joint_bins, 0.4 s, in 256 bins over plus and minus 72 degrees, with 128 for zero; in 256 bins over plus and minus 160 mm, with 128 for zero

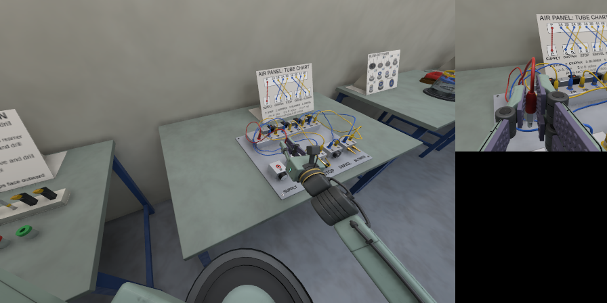R joints 106 82 -91 144 38 -18 -133, 685 -54 994, 90 42 -11, 42 -91 -2, 11. Torso joints 621. Base. Camera 234 24 1354, 69 22 -69, 30 -95 0

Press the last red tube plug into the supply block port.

133 117 110 125 113 135 120 1 128 128 128 128
